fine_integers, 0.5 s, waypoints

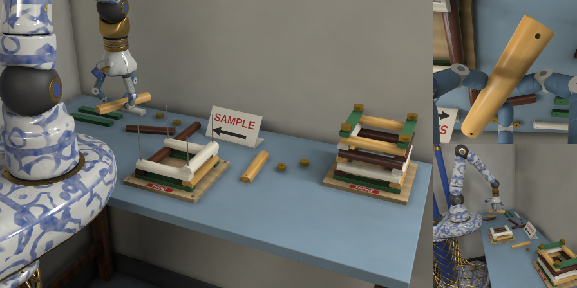R 364 102 959, 0 1 -100, 24 97 1, 33, tips 0 -28 133, 18 12 132, -20 13 131. Base. Camera -430 -826 1463, 70 55 -46, 61 -79 0
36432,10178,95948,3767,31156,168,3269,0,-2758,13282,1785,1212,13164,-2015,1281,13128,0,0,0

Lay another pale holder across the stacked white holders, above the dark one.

33962,2933,97948,-3084,31295,5,1757,0,-2193,13049,1786,611,13064,-2059,896,13078,-3,20,1
